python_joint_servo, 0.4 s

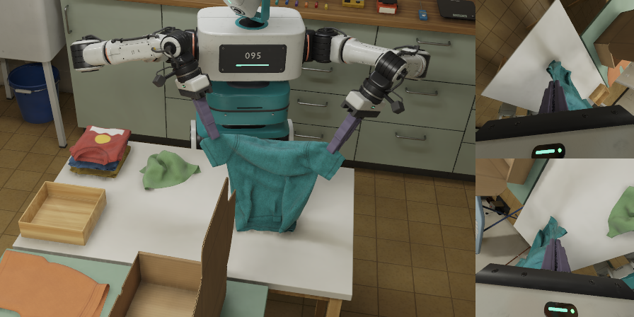R joints 108 53 -79 113 105 -81 130, 451 -132 245, 28 37 -89, -85 -34 -41, 3. L joints 102 46 -77 82 114 -91 79, 526 182 246, 8 -46 -88, 60 -69 41, 3. Torso joints 285. Base. Camera 1839 -202 1184, -80 8 -59, 7 100 3
right.servo_j([1.878, 0.920, -1.376, 1.980, 1.830, -1.417, 2.266])
right.gripper.move(0.003)
left.servo_j([1.776, 0.809, -1.345, 1.426, 1.983, -1.587, 1.384])
left.gripper.move(0.003)
torso.move(0.285)
base.move(0.000, 0.000, 0.000)

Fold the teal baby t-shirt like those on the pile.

right.servo_j([1.940, 0.885, -1.345, 1.870, 1.816, -1.458, 2.341])
right.gripper.move(0.004)
left.servo_j([1.837, 0.737, -1.316, 1.281, 1.975, -1.604, 1.460])
left.gripper.move(0.005)
